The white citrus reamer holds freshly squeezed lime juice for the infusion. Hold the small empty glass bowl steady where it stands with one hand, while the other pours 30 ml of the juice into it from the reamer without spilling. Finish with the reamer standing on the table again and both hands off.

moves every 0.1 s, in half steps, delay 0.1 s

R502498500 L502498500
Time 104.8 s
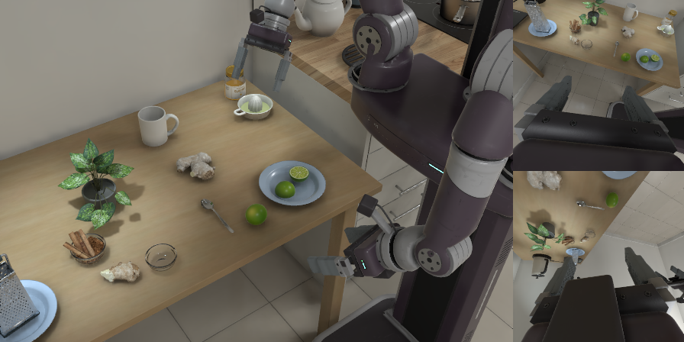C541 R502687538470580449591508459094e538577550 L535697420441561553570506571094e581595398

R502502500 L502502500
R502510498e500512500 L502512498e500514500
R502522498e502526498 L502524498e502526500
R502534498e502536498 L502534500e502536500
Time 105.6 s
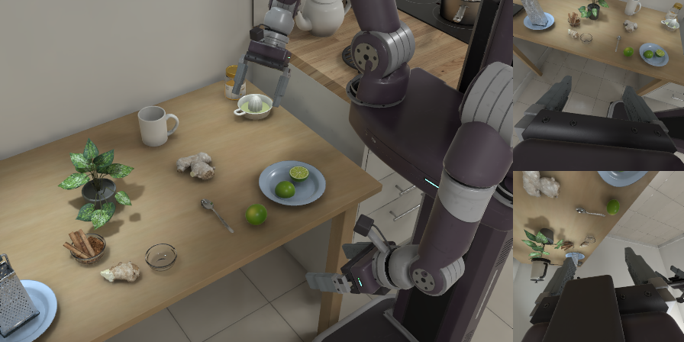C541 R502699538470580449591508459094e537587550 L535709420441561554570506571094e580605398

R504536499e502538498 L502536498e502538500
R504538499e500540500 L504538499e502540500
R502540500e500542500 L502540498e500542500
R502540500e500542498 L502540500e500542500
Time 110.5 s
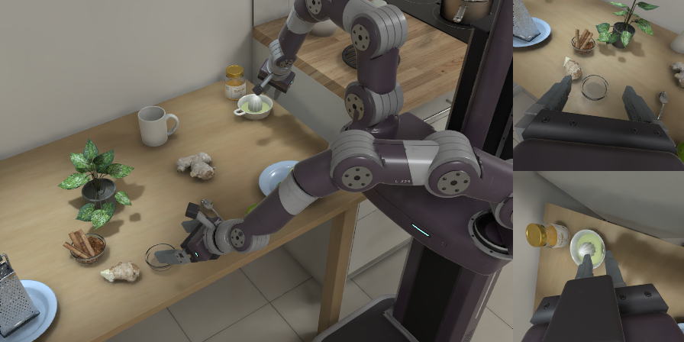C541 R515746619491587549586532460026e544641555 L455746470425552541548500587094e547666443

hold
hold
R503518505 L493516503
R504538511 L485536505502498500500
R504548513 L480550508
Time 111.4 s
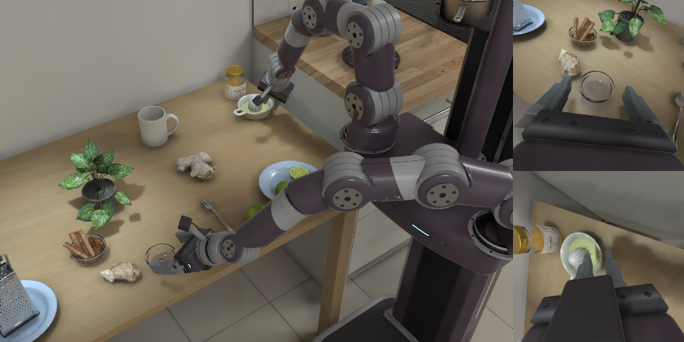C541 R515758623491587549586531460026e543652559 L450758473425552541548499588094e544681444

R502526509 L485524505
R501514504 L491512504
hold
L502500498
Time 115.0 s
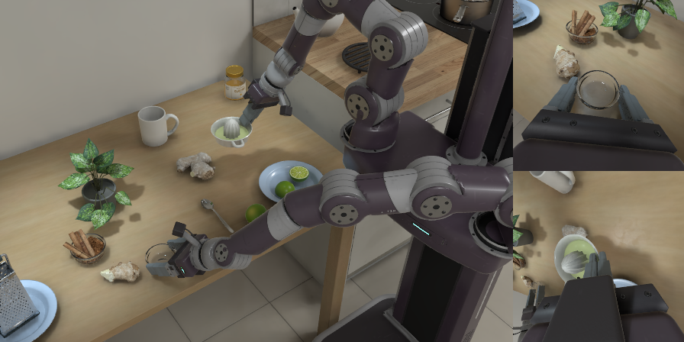C541 R494738570451587506565532569005e549629539 L447764474425551541548500588073e544691445

R470496445500464502500
R466496444498464502500
R461496441498464502500
R455496440500464502500
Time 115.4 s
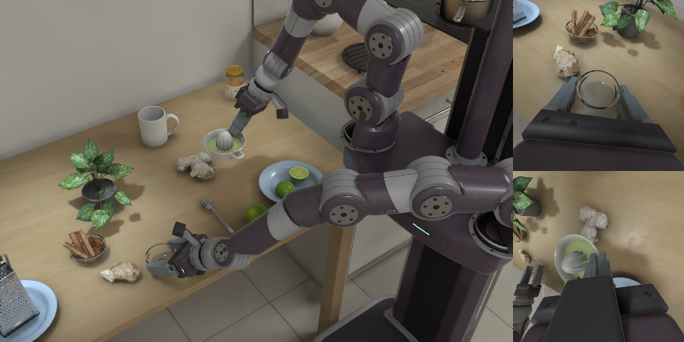C541 R487738558451587493544532584005e544628539 L447764474425551541548500588073e544691445

R451496439498462502500
R449496439498462502500
R449496441498464502500
R449496439498464502500
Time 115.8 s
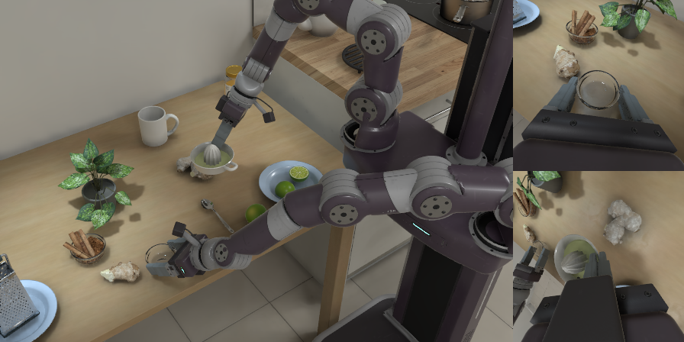C541 R477738546455587481522531592005e536629538 L447764474425551541548500588073e544690445

R449496439500464502500
R449494441500464502500
R451494441498464502500
R451496441498464502500
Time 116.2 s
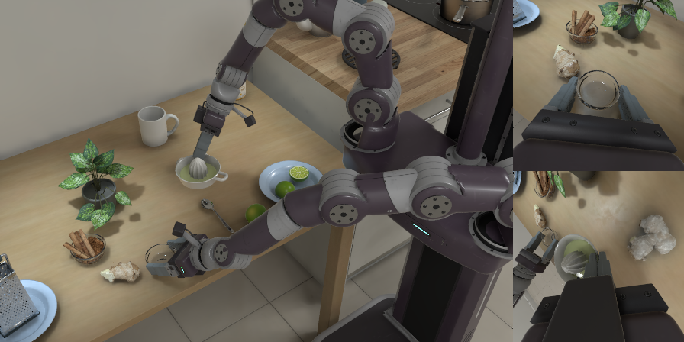C541 R465738533461587470497531595005e526631535 L447764474425551541548500588073e544690445

R451496441498464502500
R449496441498464502500
R448496443498464502500
R448496443498464502500
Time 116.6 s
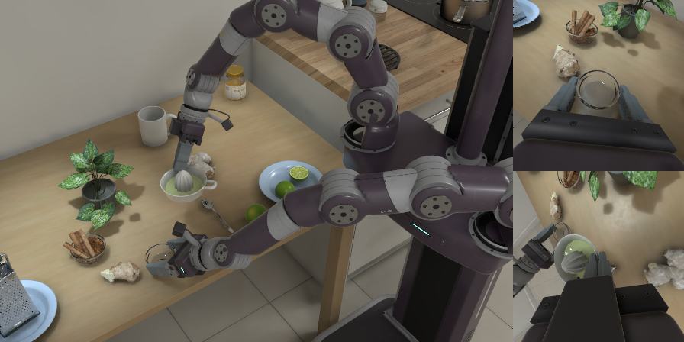C541 R453738519473587459468532589005e515635532 L447764474425551541548500588073e544690445

R451496441500466502500
R449502441501466504500
R449508441501464506500
R449516441503464507500
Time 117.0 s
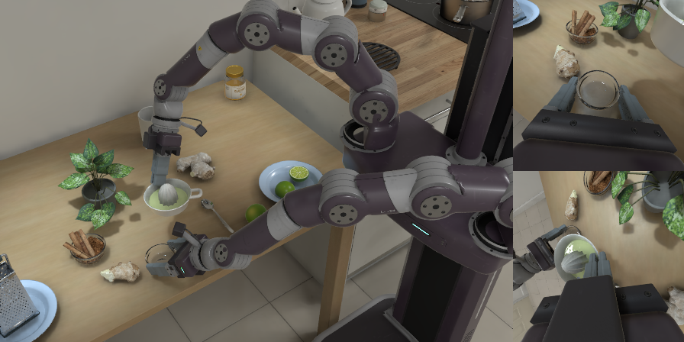C541 R441739506483587454445531578005e506643527 L447764474425551541548500588073e544690445

R447524440504466509500
R448528443506470511500
R454528446506472511500
R462524456504476509500
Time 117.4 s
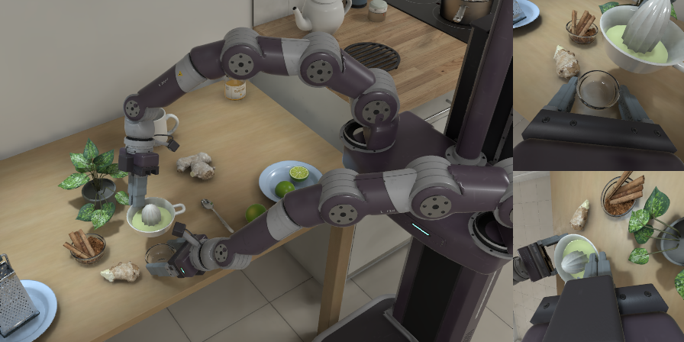C541 R431744495490588454428525565005e496656520 L447764474425551541548500588073e544690445

R472518468503484507500
R485508481503490507500
R496500491
hold
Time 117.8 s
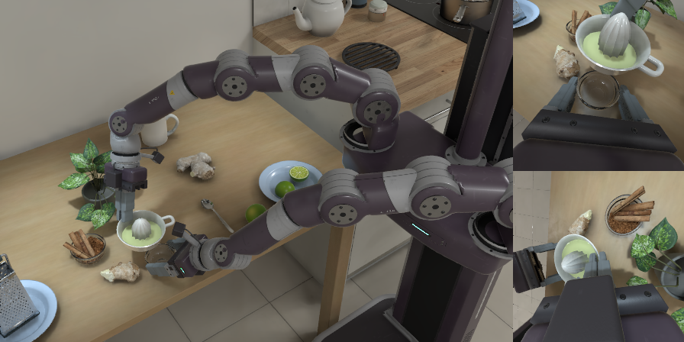C541 R424749487491589456418518555005e492666515 L447764474425551542548500588073e544690445

hold
hold
hold
R504496501498500498500
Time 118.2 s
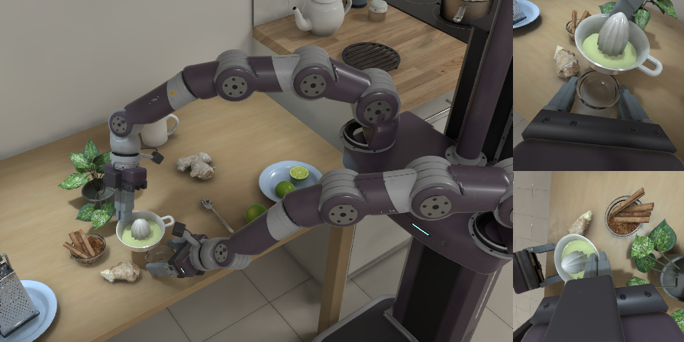C541 R424749487491589456418518555005e492666515 L447764474425551541548500588073e544690445

hold
hold
hold
hold
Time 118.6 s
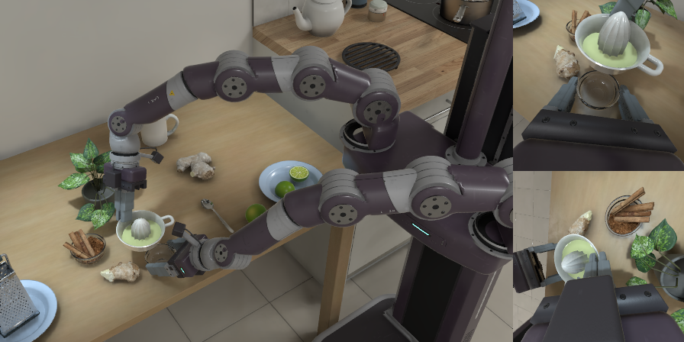C541 R424749487491589456418519555005e492667515 L447764474425551541548500588073e544690445

hold
hold
hold
hold
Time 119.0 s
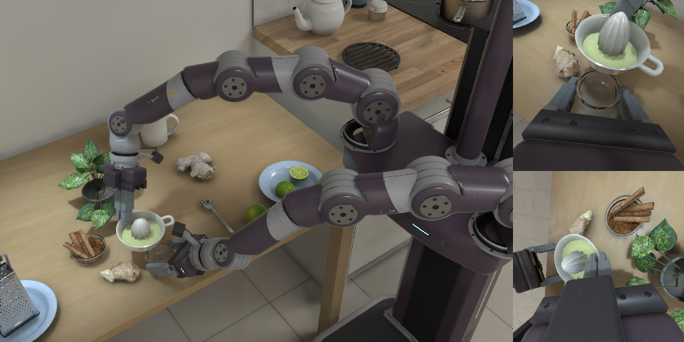C541 R424749487491589456418519555005e492667515 L447764474425551541548500588073e544690445

hold
hold
R507494493502498509500
R511492488507494516500
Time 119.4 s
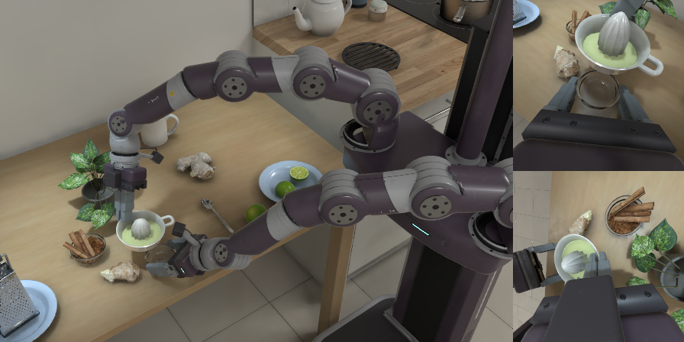C541 R424749487491589456418519555005e492667515 L447764474425551541548500588073e544690445

R513486486509494518500
R513486486509494518500
R511488488509494518500
R509488487509494516500
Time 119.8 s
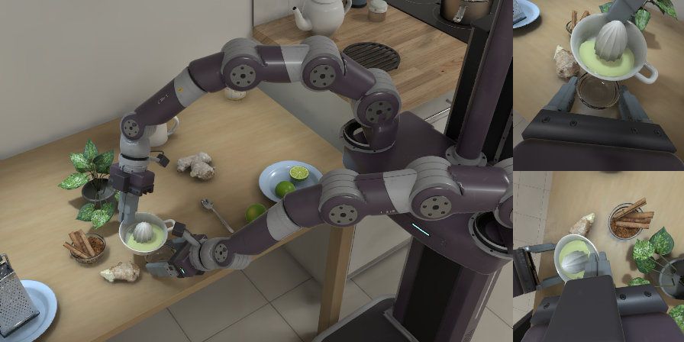C541 R426747484479590462414502552005e496658512 L447764474425551541548500588073e544690445

R508490491506496511500
R507492495
R504494499502500502500
R502494498
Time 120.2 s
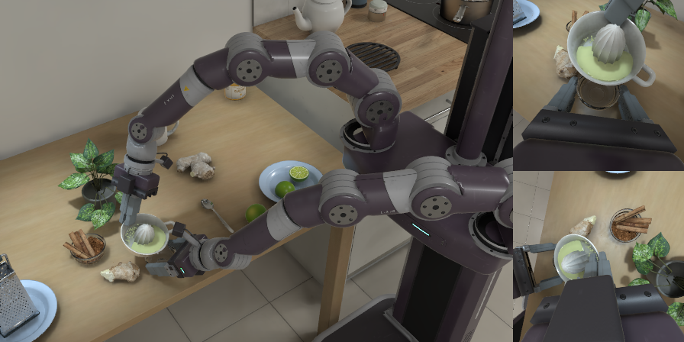C541 R427746483473590465413494550005e499654510 L447764474425551541548500588073e544690445

R504494499502500502500
R504494499502500502500
R504494499502500502500
R504494499502500502500
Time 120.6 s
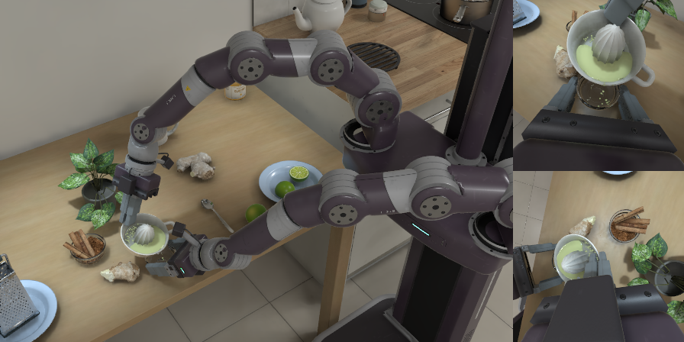C541 R427746483472590466414491550005e500653509 L447764474425551541548500588073e544690445

R504494499499500504500
R504494499499500504500
R504494501502500502500
hold
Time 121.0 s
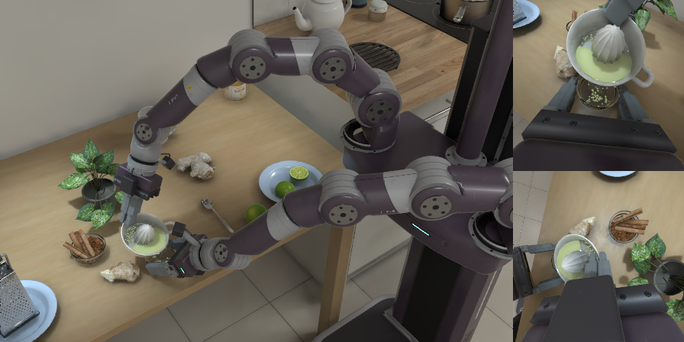C541 R428745482469589467414488550005e501652509 L447764474425551541548500588073e544690445

R504494499502500502500
R504494499
R504492499502500502500
R504494499502500502500
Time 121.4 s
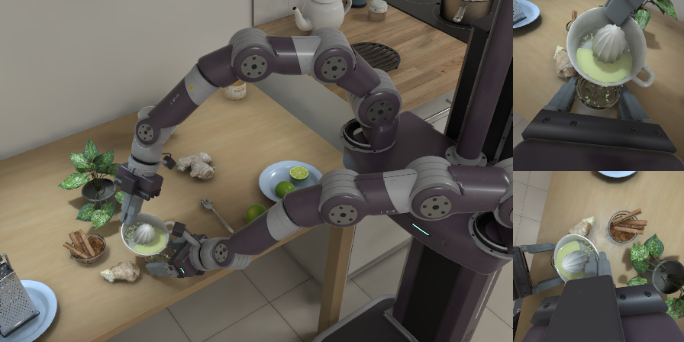C541 R428745482468589468414487549005e501651508 L447764474425551541548500588073e544690445

R504496499502500502500
R504494499500500502500
R504494499500500502500
R504494499502500502500
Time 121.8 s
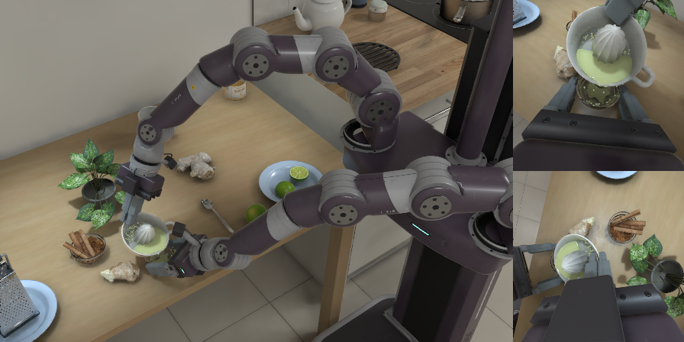C541 R428744482466589469414484549005e502650508 L447764474425551541548500588073e544690445

R504494499502500502500
R504494499502500502500
R504494499501500504500
R504494499501500504500
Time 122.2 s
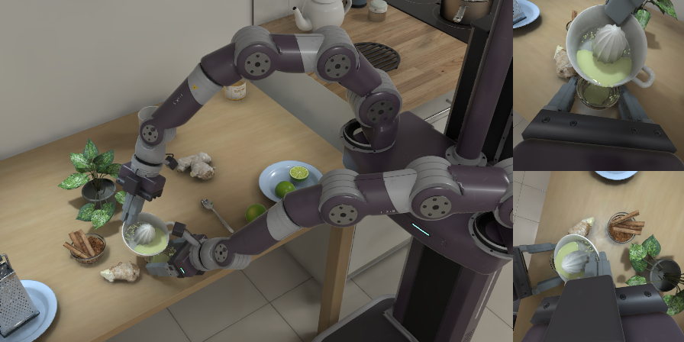C541 R428744482464588470415482549005e503649508 L447764474425551541548500588073e544690445

R504494499502500502500
R504494499502500502500
R504494499501500504500
R506494499501500504500
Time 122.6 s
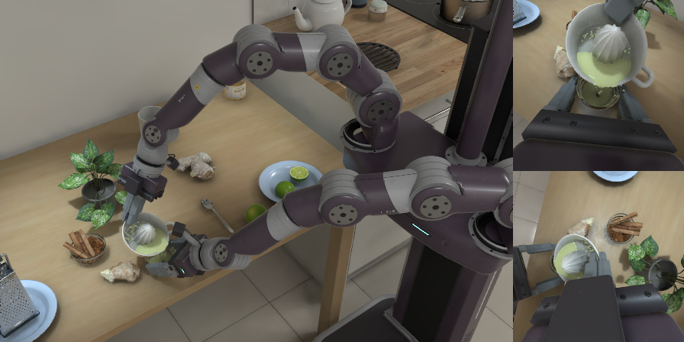C541 R428743482461588471415478549005e504648507 L447764474425551541548500588073e544690445

R506492499503500505500
R504492499503500505500
R505492497503500505500
R505492497503500505500
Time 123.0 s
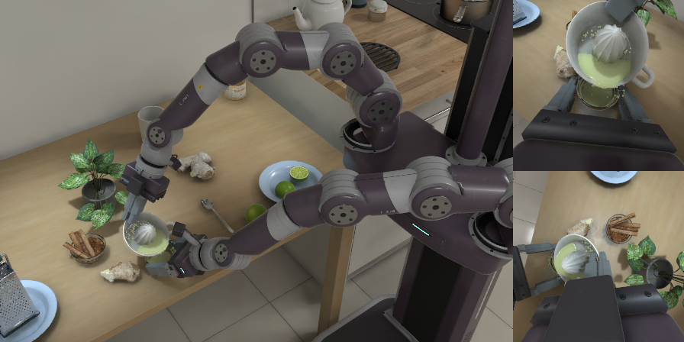C541 R429743482458587473416474548005e505647506 L447764474425551541548500588073e544690445

R506494499501500504500
R506496499
R504496499500500502500
hold
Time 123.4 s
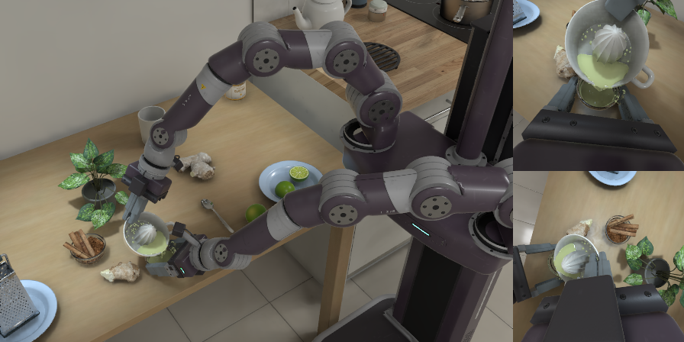C541 R429742481455586474417471548005e506646506 L447764474425551541548500588073e544690445

R502496500
hold
hold
hold
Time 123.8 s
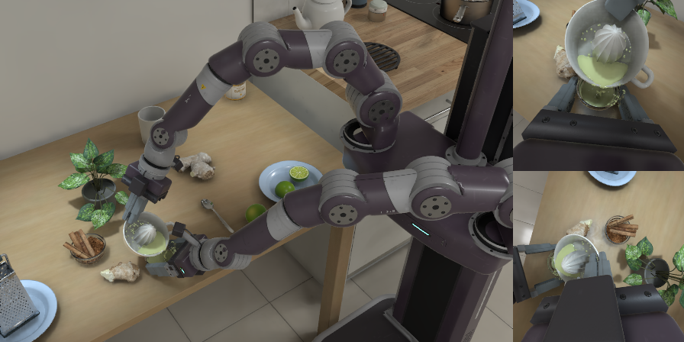C541 R429742481455586474417471548005e507646506 L447764474425551541548500588073e544690445

R500500500497500493500
R498504502494500489500
R495508505491500484500
R495510505488500479500
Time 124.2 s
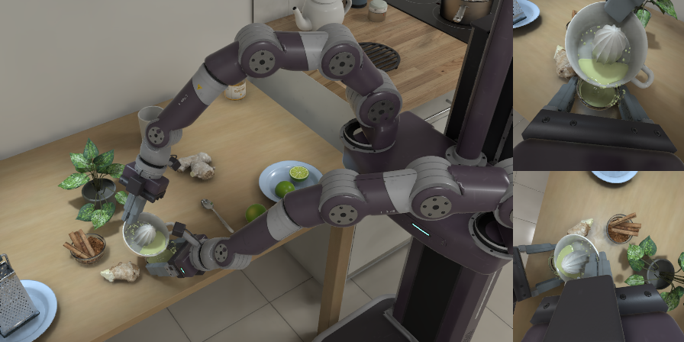C541 R429743482460587472416477549005e505647506 L447764474425551541548500588073e544690445

R493510505486500477500
R493510507486500477500
R490510508486500477500
R488510508486500477500
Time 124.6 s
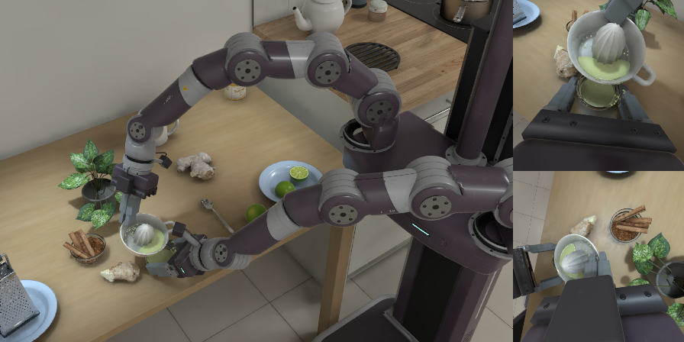C541 R427746483477590463413498550005e498654510 L447764474425551541548500588073e544690445

R488506508486502479500
R491504506489502482500
R493502505493500486500
R495500503493500493500
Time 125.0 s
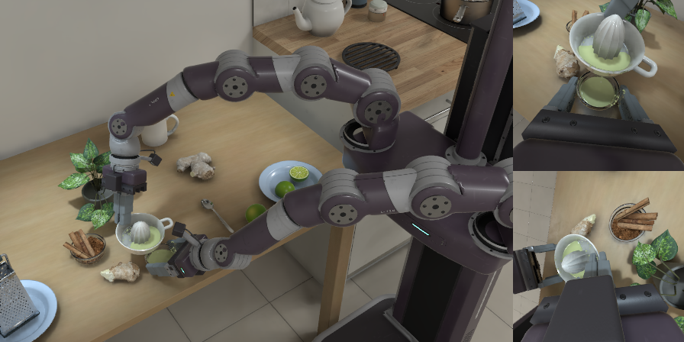C541 R424748485491589455414516549005e492666513 L447764474425551541548500588073e544690445

R491498506496500497500
R486496509
R482496511
R484496511
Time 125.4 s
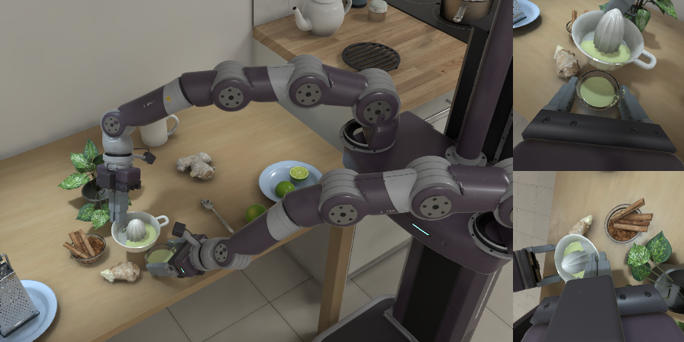C541 R421749486493588454415519549005e490673515 L447764474425551541548500588073e544690445

R491498506
hold
hold
hold
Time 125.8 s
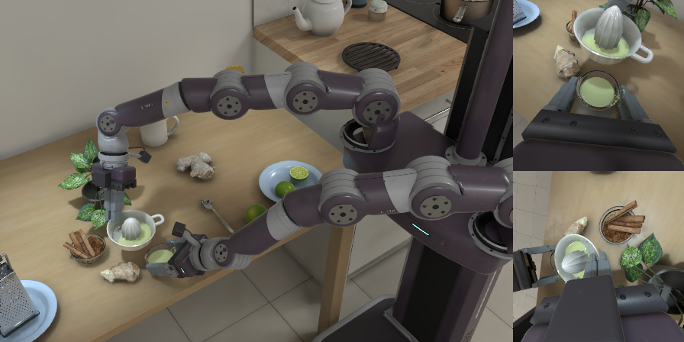C541 R418749487493588454415519549005e489679516 L447764474425551541548500588073e544690445

hold
hold
R506494499
hold
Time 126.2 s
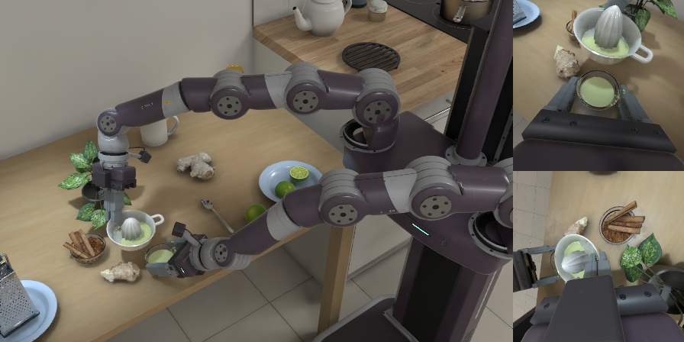C541 R418749487493588454415519549005e489679516 L447764474425551541548500588073e544690445

R506496499
hold
hold
hold
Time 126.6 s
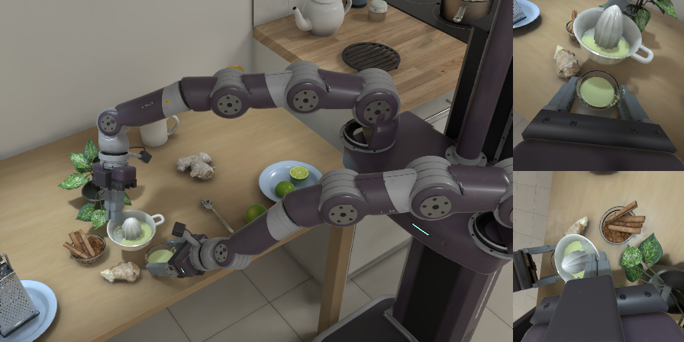C541 R419749487493588454415519549005e489678516 L447764474425551541548500588073e544690445

hold
hold
hold
hold
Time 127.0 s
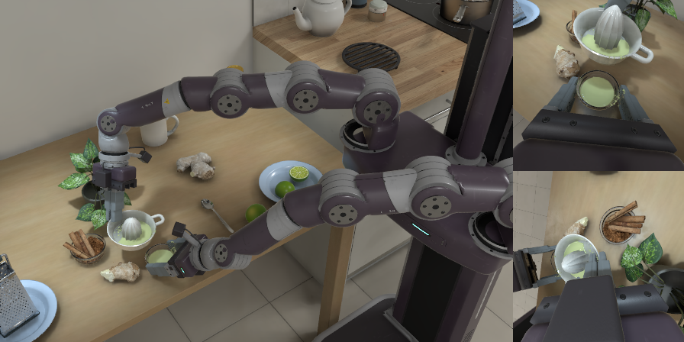C541 R419749487493588454415519549005e489678516 L447764474425551541548500588073e544690445

hold
hold
hold
hold
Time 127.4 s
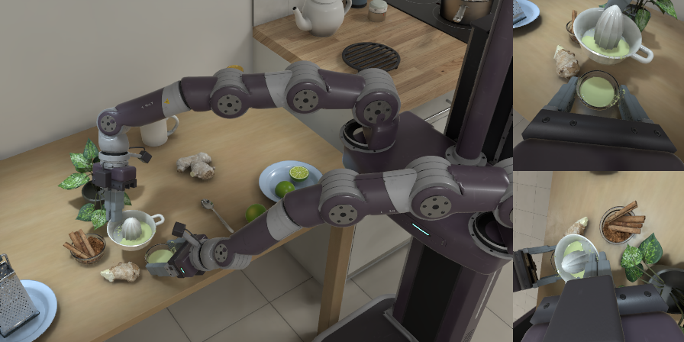C541 R419749487493588454415519549005e489678516 L447764474425551541548500588073e544690445

hold
hold
hold
R518488510497508495500
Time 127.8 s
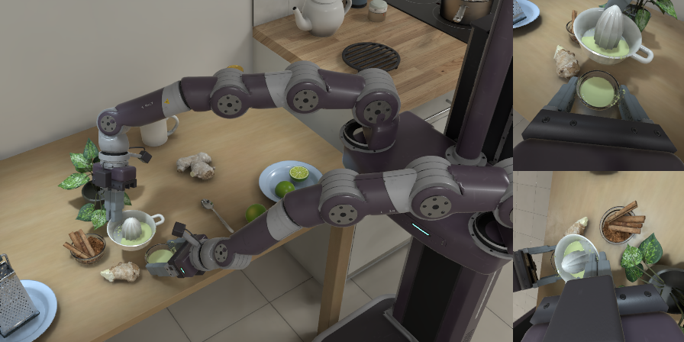C541 R419749487493588454415519549005e489678516 L447764474425551541548500588073e544690445

R535478521495514493500
R553464533493520493500
R567460544492528488500
R572460549492530488500
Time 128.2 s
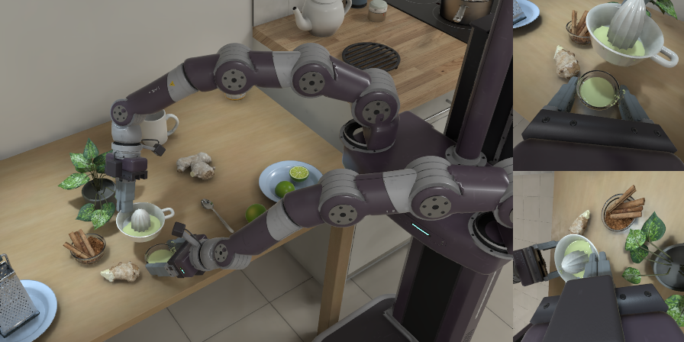C541 R426744493490587451423524559005e492665519 L446764474425551541548500588073e544690445

R571464551494532489500
R567472552496532491500
R563478553495534493500
R558486554497534495500
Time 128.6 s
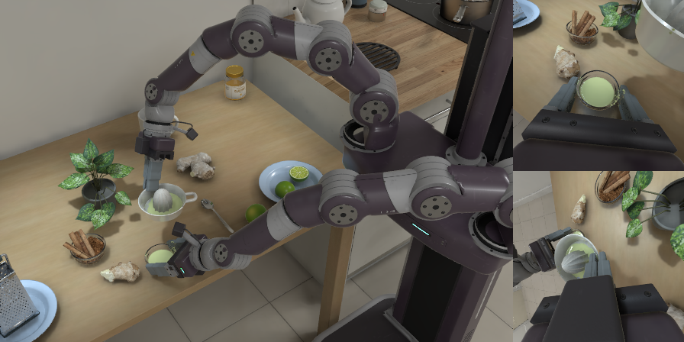C541 R440738504483585451441531574005e502646525 L447764474425551541548500588073e544691445

R556492556499534496500e544466523
R556496558498534498500e544472523
R556496558498536498500e545472521
R554496558500536498500e543474521
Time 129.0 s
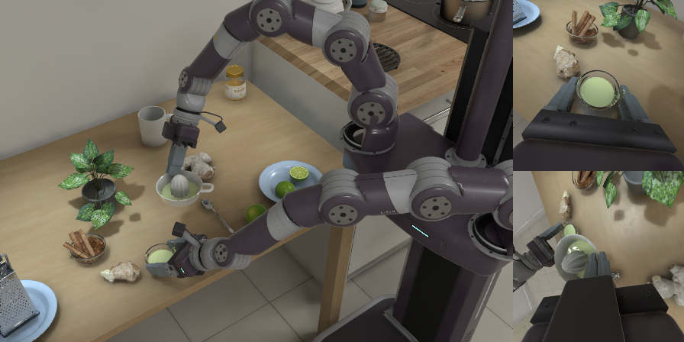C541 R452737517471585456463533587005e513637531 L447764474425551541548500588073e544690445

R554498558500534498500
R554496558500534500500
R554496558500536500500
R553498560500536500500
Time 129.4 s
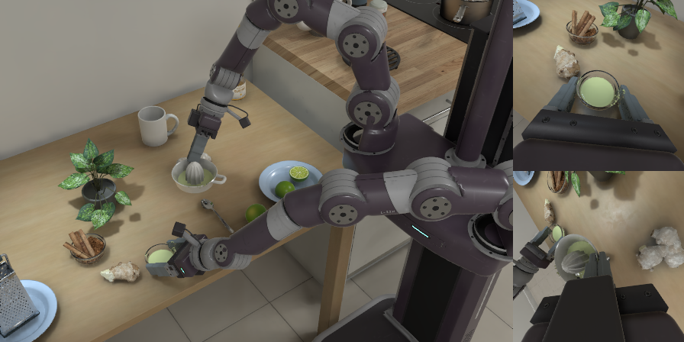C541 R464737530461585465488533594005e523632535 L447764474425551541548500588073e544690445

R553498560498536498500
R555498560498536498500
R555498560500536500500
R555496560500536500500
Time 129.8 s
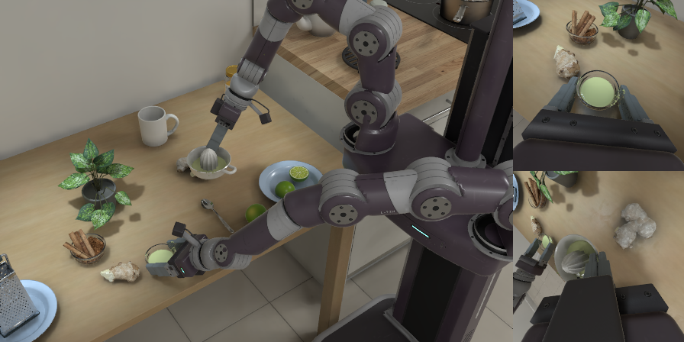C541 R475737543453585476514533593005e532629538 L447764474425551541548500588073e544690445

R553496560500536500500
R549498559500536500500
R544498558500536500500
R540496557500536500500
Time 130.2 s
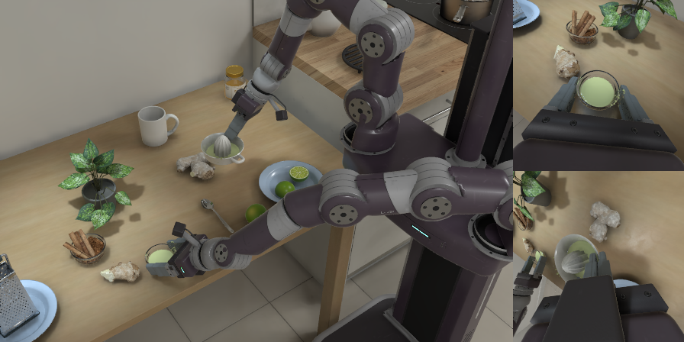C541 R486737556449585490538533586005e541627540 L447764474425551541548500588073e544691445

R536496556500536500500
R531496557500536500500
R529498557500536500500
R527496556502536500500
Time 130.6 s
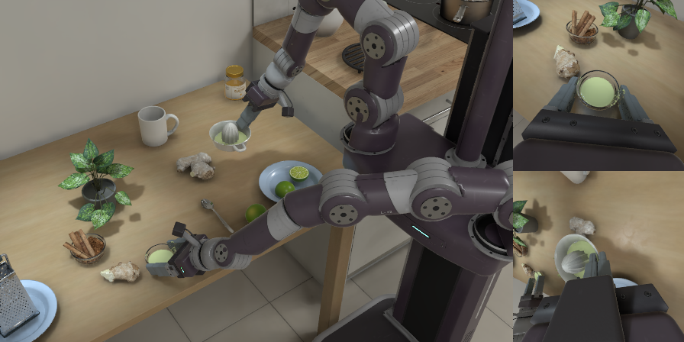C541 R494737568448585504560533573005e546627542 L447764474425551541548500588073e544691445

R527496556502536500500
R530496555500536500500
R530496555500536500500
R529496557502536500500
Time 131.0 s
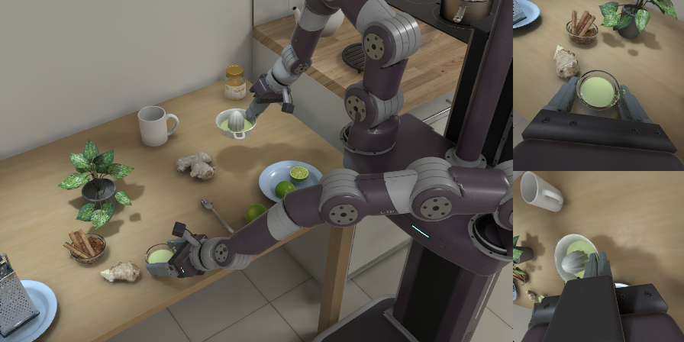C541 R499738579451586516576533557005e549627543 L447764474425551541548500588073e544691445

R529494557502536500500
R530494555502536502500
R530496555500536502500
R529494557500536500500
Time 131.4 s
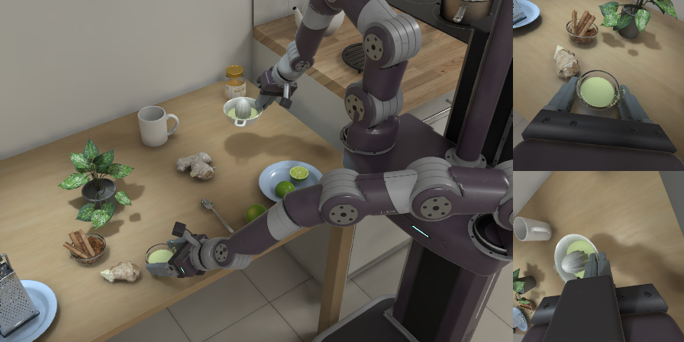C541 R507738592458586530589532532005e551629544 L447764474425551541548500588073e544690445

R530496555502536500500
R530496555502536502500
R528498555502536502500
R521508557502536500500
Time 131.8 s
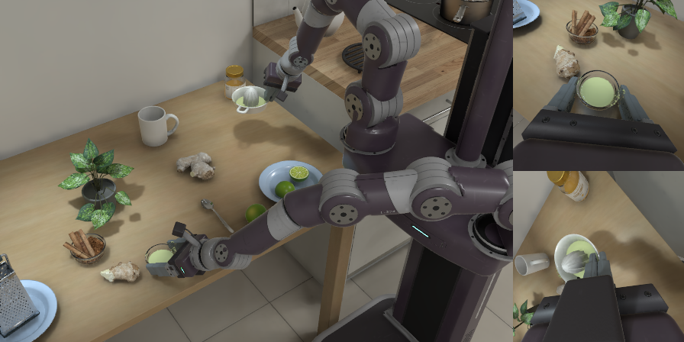C541 R513738603468586540594532507005e552631546 L447764474425551541548500588073e544690445

R515518560502536500500
R508528563502536500500
R502536562502534500500
R499544557502532502500
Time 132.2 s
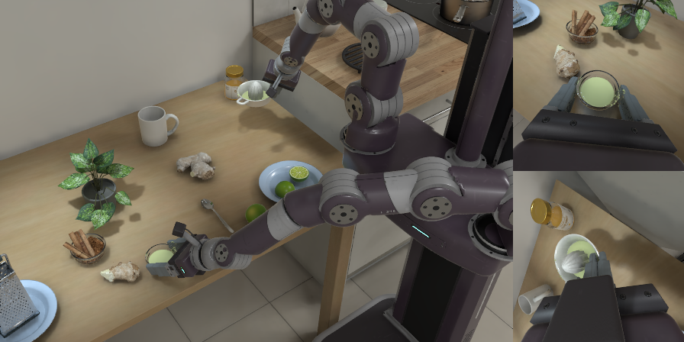C541 R516744616481586547593531481005e551640549 L447764474425551541548500588073e544690445

R498548549504528503500
R498552530504516503500e485558526
R498550512e487544522 Le502504502
R499538504502500502500
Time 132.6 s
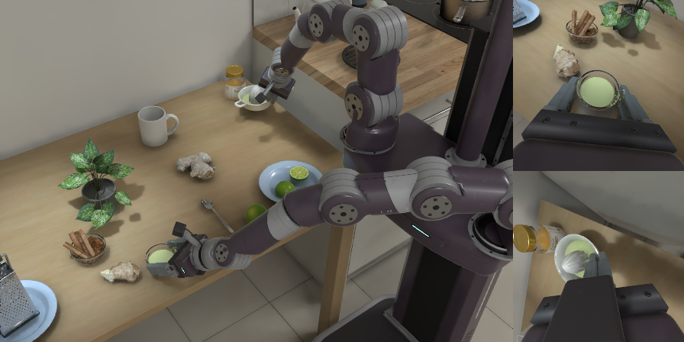C541 R515756625489586550589532466005e547654554 L447764474425551541548500588073e544690445

R500526500
R498518500
R500516498e497516505
R500508500e497510504 Le502502502
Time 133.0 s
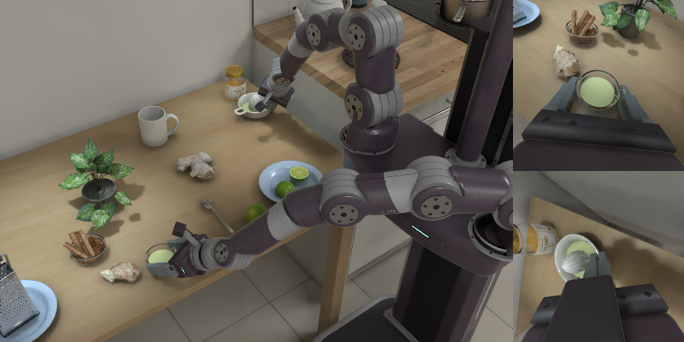C541 R515763625488586550588532466005e546661556 L447764474425551541548500588073e544691445

R500500500e499504504
Re500502502
hold
hold
